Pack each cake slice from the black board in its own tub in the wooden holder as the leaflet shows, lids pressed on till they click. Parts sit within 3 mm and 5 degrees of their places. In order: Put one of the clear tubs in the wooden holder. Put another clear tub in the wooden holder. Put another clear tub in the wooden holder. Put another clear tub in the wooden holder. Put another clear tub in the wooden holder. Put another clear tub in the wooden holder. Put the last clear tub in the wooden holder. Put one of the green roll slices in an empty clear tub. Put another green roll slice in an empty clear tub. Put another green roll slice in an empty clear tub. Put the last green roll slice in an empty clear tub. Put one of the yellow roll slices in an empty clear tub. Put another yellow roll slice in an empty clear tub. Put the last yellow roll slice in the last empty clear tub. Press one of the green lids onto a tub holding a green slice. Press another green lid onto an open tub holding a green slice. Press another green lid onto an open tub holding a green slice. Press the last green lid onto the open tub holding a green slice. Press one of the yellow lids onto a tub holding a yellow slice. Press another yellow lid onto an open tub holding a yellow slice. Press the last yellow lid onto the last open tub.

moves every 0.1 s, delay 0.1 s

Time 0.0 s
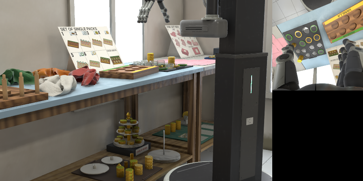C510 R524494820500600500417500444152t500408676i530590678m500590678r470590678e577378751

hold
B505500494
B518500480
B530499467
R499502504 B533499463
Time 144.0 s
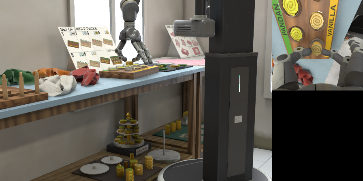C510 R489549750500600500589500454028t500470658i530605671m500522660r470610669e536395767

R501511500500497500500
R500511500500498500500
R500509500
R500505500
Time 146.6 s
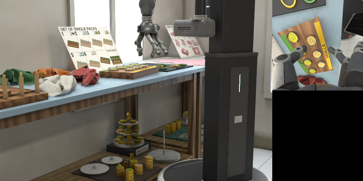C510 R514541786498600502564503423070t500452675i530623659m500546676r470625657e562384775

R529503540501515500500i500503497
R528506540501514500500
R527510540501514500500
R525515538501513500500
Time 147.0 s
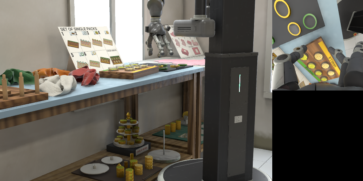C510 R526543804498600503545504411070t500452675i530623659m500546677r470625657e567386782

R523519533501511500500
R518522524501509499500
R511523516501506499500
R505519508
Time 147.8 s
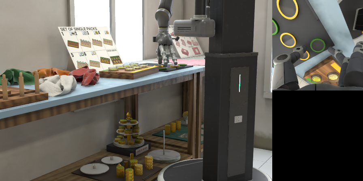C510 R536557818499600504530504405070t500452675i530622659m500546677r470625657e563395795

hold
hold
hold
hold
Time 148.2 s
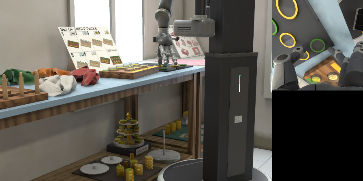C510 R536557818499600504529504405070t500452675i530622659m500546677r470625657e563395795

R500507500t500503495i500502498m500496494
R499515500t500505493m500495493
R499515500t500504493m500495493
R499512500t500504492i500503497m500496492
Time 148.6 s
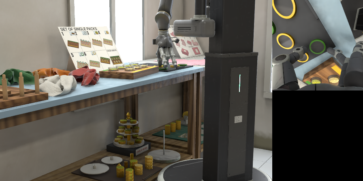C510 R536562818499600504530504405060t500457669i530621660m500540670r470625657e559398797

R500508500t500504494m500496493
R500505500t500503495m500496492
R500503500t500501496m500496495
R500503500t500501497m500495498
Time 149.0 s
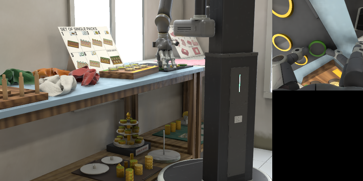C510 R536565818499600504530504405049t500462661i530621660m500534661r470625657e557400798

Rt500501497m500496500
Rt500503498m500499500
Rt500501502m500498499
Rt500503503i500501499m500495498r500495504
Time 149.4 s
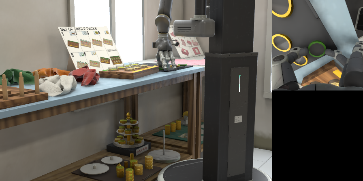C510 R536565818499600504529504405049t500461659i530621660m500534660r470625657e556400798

Ri500497503m500493498r500493506
R500498500t500504499i500494504r500493506
R501495500i500494504r500492506
R500489500i500494504r500492506
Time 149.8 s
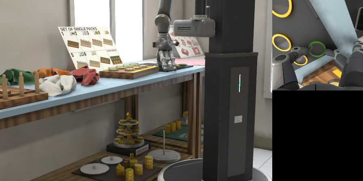C510 R536564818499600504530504405048t500461662i530614665m500533660r470617663e557400798

R497480497499500500500i500492505r500492506e515486491
R493473493498500500500i500492505r500492505e519483488
R485472484497499499500i500492505r500492505e514484484
R475475476496497499500i500492504e505486482
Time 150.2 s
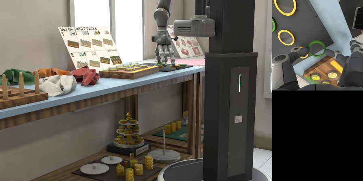C510 R532553814499600502530502405048t500461661i530606671m500533660r470607670e564393792

R468481469496496499500r500494503e496491483
R465486466497497499500e490495486
R465491465497497499500
R464495465497496499500
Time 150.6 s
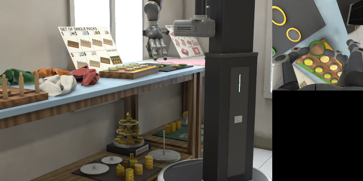C510 R518546800501600498535497406048t500461661i530600673m500533660r470601673e560390785

R464498465496496499500
R464499465496496499500
R464500465497496499500
R464500464497496499500
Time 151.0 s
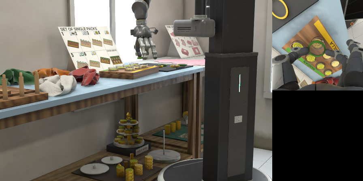C510 R501546784504600493540492409048t500461661i530600673m500533660r470601673e550393782

R464500464498497500500
R464500465499497500500
R465500464500496500500e476508484
R465500464500496501500e476508482
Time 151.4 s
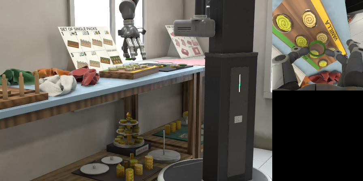C510 R485546768505600492545490411048t500461661i530600673m500533660r470601673e539397777

R465499465500496501500
R467500467500497501500m500495499r500499501
R471503472500497501500
R477505477
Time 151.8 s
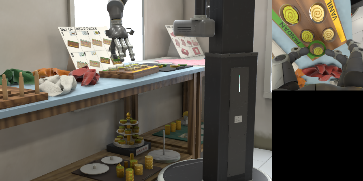C510 R472546754505600492549491413048t500461661i530600673m500533660r470601674e532400772

R486507486499499500500
R494508494499499500500
R498505498
hold
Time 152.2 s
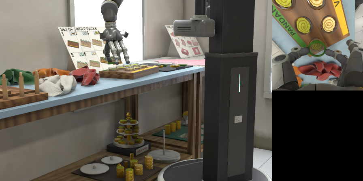C510 R467549749506599492551490415048t500461661i530600673m500533661r470600674e525405769

hold
hold
hold
hold
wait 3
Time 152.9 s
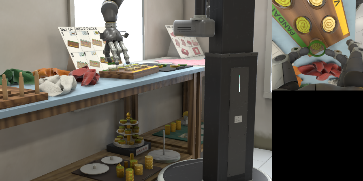C510 R467549749505600492551490415048t500461661i530600673m500533661r470600674e525405769

R499504501
R498508502
R498508501
R500505500
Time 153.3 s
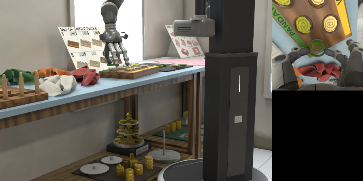C510 R466552749505599491551490415048t500461661i530600673m500533661r470600674e524407770

R502503499
R502503498501500501500
R502504498504500502500
R501504498507500504500
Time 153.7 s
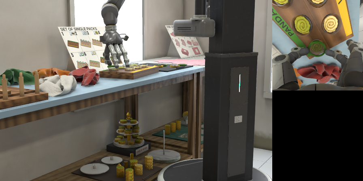C510 R467554749504600494551493414048t500461661i530600673m500533661r470600674e523407767

R501505498508500505500
R501506499507500504500
R500507500504500503500
R500511500
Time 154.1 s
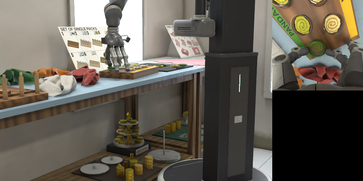C510 R467555748497600503551504414048t500461660i530600673m500533660r470600674e522404759

R500513501
R500515501m500493499
R500515500
R500513500
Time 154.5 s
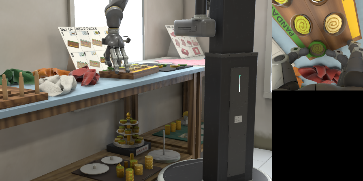C510 R467556748497600503551504414050t500461658i530601673m500534658r470600674e521405759

R501507500
R501501500
R501497500
R501495500
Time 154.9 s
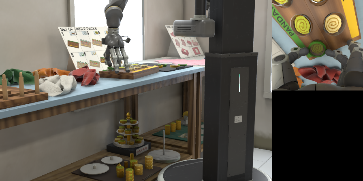C510 R467556748497600504551504414048t500461660i530600673m500533660r470600674e522404759

R500495500
hold
hold
R500500500
hold
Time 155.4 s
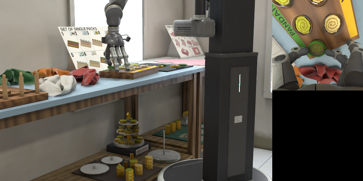C510 R467554748497600504551504414048t500461661i530600673m500533660r470600674e523404759

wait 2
R500501500t500502500m500497500
R500502500t500500499m500499500
Rt500498502m500502500
Rm500502501
Rt500499501i500504498m500503502r500505498
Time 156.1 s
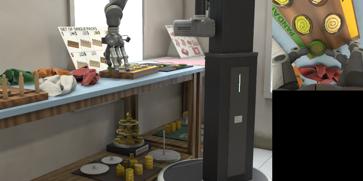C510 R467555748497600504551504414051t500459662i530600673m500534660r470600674e522404759

Rt500501499i500513493r500514491
Rt500502499i500518489m500502502r500515490
Rt500502499i500517488m500501501r500516488
Ri500511491r500512491
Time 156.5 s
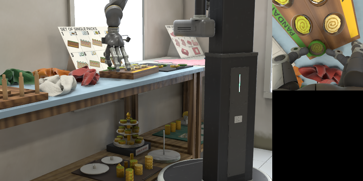C510 R467555748497600504551504414052t500461662i530617663m500536663r470615664e523404759

Ri500507494r500509493
Rt500499502m500504506
R500498500t500493511m500509514
R500496500t500492513i500501499
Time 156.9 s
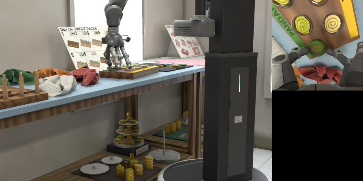C510 R467555748497600504551504414058t500459665i530624658m500541669r470624657e523404759

R501492500i500501499
R501487500
R500483500t500500501
R501481501
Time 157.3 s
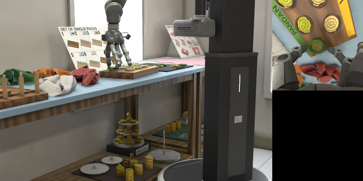C510 R467549748497600504551504414069t500452675i530624657m500546676r470624657e526401759

R505479508500504499500
R511481517500508499500t500500499
R518487529500513500500
R524493539500518500500t500499500e519488507
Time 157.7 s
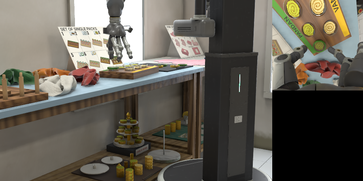C510 R471541756498600504540505409069t500453674i530624657m500545676r470624657e534395761

R527497543500520500500
R527499544500520500500
R527500545500520499500
R527500545500520499500
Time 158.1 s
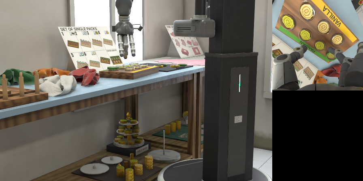C510 R483541775499600504510504401069t500452674i530624657m500545676r470624657e541391766

R528500544500520500500
R528500544500520500500
R527500544500520499500
R526500544501520499500
